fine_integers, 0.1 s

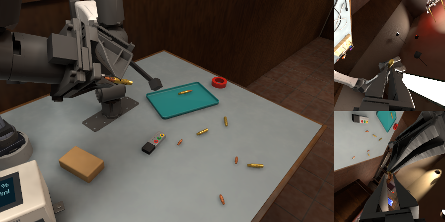R 289 114 307, 28 88 -38, -57 47 67, 19. L 286 143 295, 59 -79 15, 33 41 85, 9. Camera 584 -111 527, -46 64 -62, 79 62 5
28927,11358,30738,-5003,21679,12767,1947,28553,14328,29454,11811,7933,876,887

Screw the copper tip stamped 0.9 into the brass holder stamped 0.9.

28893,11319,30444,-9334,19019,11033,1947,28558,14335,29454,11808,7936,879,396
